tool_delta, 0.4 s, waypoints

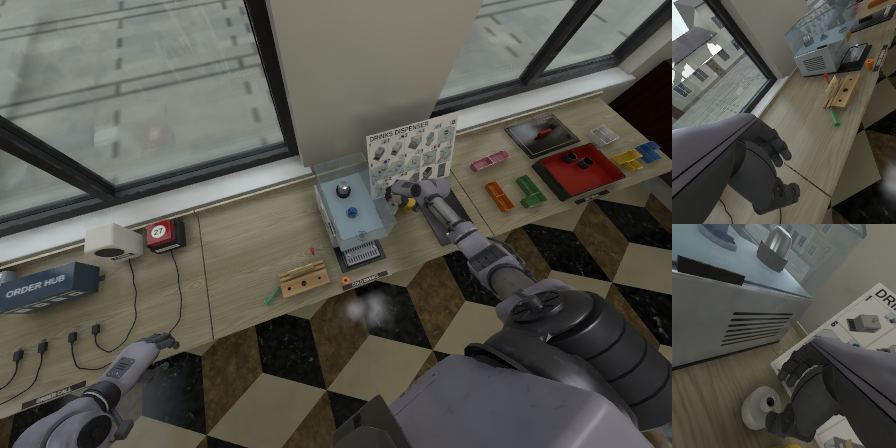R 255 859 472, 0 100 0, -75 0 66, 43, tips 15 18 124, 23 76 125, 5 76 125, -11 40 66, -27 38 59. L -451 694 -90, 0 100 0, -18 0 -98, 31, tips 15 -24 124, 22 -69 126, 5 -69 125, -13 -70 122, -33 -70 110. Base. Camera 942, 0 92 39, 100 0 0

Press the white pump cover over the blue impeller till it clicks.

R500500510500500499496t500503500i500497500m500497500r500500500l500501500 L500500500500500500499t500500500i500501500r500500500l500500500 B500500500
